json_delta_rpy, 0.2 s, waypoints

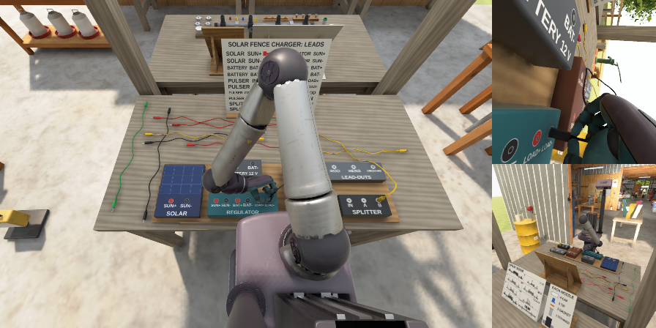R 241 58 935, -50 -60 -62, 77 -64 0, 0, tips 17 36 106, 18 56 110, 7 44 64, -10 41 58, -21 41 52. Base. Head 0 62. Camera 6 155 1642, 47 0 -88, 0 -100 0

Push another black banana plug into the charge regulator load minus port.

{"arm": {"position": {"x": -0.8, "y": 0.0, "z": -8.9}, "rotation": {"roll": 0.1, "pitch": 0.1, "yaw": 0.0}, "thumb": {"thumb_x": 4.2, "thumb_y": 24.6, "thumb_z": -17.4}, "index": {"index_x": 6.1, "index_y": -25.5, "index_z": -21.4}, "middle": {"middle_x": 0.0, "middle_y": 0.0, "middle_z": -0.1}, "ring": {"ring_x": -0.5, "ring_y": 0.8, "ring_z": -0.8}, "little": {"little_x": 0.3, "little_y": 0.0, "little_z": -0.1}}, "base": {"forward": 0.0, "left": 0.1, "turn_left": 0.0}}
